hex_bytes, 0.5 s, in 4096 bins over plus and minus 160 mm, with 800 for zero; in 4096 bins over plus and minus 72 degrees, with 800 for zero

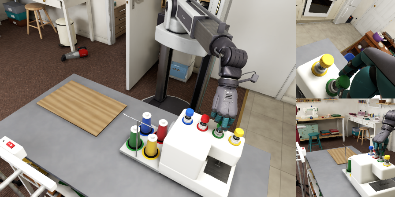R 294 526 488, 1 100 -1, -20 0 -98, 20, tips 10 26 122, 25 60 122, 7 63 123, -8 28 65, -17 31 57. Base. Camera 798, 4 65 76, 100 -6 0

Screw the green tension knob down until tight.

7EA8088017F57FDBAAF5C8168347E58008008008087E07F48027FE7EA800800800800800800
